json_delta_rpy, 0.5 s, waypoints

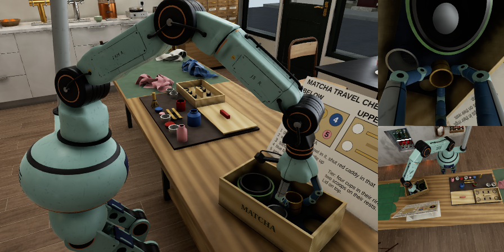R 411 -455 58, 9 2 -100, 97 23 9, 45, tips 0 -30 146, 27 15 146, -27 15 146. Base. Camera -55 -878 583, 34 82 -47, 92 -39 -2

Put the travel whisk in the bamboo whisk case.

{"arm": {"position": {"x": -0.1, "y": 0.0, "z": 6.3}, "grip": 0.38, "thumb": {"thumb_x": 0.0, "thumb_y": -4.2, "thumb_z": 0.0}, "index": {"index_x": 3.0, "index_y": 1.7, "index_z": 0.1}, "middle": {"middle_x": -3.1, "middle_y": 1.6, "middle_z": 0.1}}}
